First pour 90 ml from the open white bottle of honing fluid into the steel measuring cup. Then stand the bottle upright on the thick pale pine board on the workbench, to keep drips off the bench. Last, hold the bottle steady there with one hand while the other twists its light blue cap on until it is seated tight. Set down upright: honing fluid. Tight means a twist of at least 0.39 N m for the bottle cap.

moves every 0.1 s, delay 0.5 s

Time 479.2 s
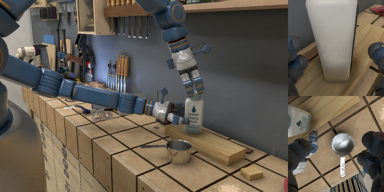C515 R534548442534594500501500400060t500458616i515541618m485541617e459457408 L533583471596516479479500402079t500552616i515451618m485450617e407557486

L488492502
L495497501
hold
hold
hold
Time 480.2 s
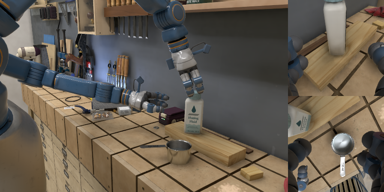C515 R534548443534594500501500400060t500458616i515541618m485541617e459457408 L513574475596516479479499402079t500552616i515451618m485450617e386551504

hold
hold
hold
hold
hold
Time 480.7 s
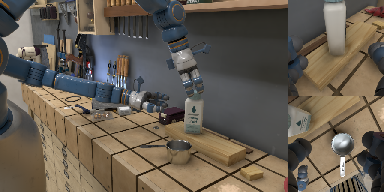C515 R534548443534594500501500400060t500458616i515541618m485541617e459457408 L513574475596516479479499402079t500552616i515451618m485450617e386551503

hold
hold
hold
hold
hold
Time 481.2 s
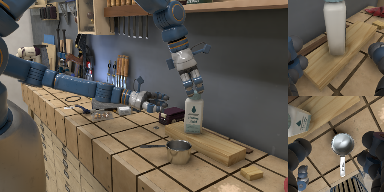C515 R534548443534594500501500400060t500458616i515541618m485541617e459457408 L513574475596516479479499402079t500552616i515451618m485450617e386551503

hold
hold
hold
hold
hold
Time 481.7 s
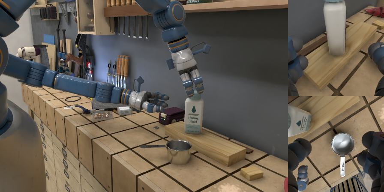C515 R534548443534594500501500400060t500458616i515541618m485541617e459457408 L513574475596516479479499402079t500552616i515451618m485450617e386551503

done
